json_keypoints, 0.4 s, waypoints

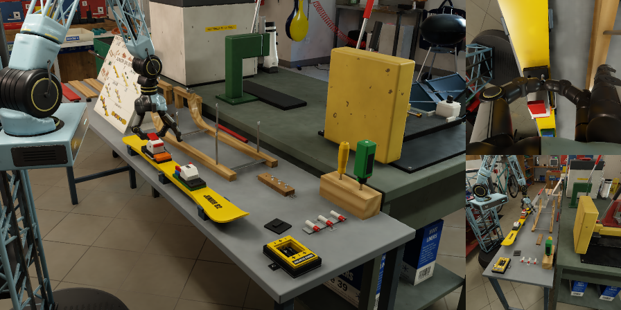R 382 320 91, 0 -1 -100, 97 24 0, 3, tips 0 -16 158, 30 107 171, 0 11 160, -30 95 176. Base. Camera 432 -1310 722, 14 91 -40, 99 -16 0
{"arm": {"points": [381.7, 320.7, 211.1, 370.7, 317.3, 91.1, 393.3, 323.0, 91.2], "thumb": [0.0, -15.5, 158.0], "index": [30.3, 106.9, 171.1], "middle": [0.0, 11.1, 160.1], "ring": [-30.3, 94.8, 175.9]}, "base": [0.0, 0.0, 0.000]}

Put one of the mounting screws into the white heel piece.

{"arm": {"points": [381.7, 320.8, 208.7, 372.4, 317.8, 88.7, 391.8, 322.7, 88.7], "thumb": [0.0, -10.6, 155.3], "index": [30.3, 108.9, 169.8], "middle": [0.0, 3.7, 156.3], "ring": [-30.3, 95.7, 175.8]}}
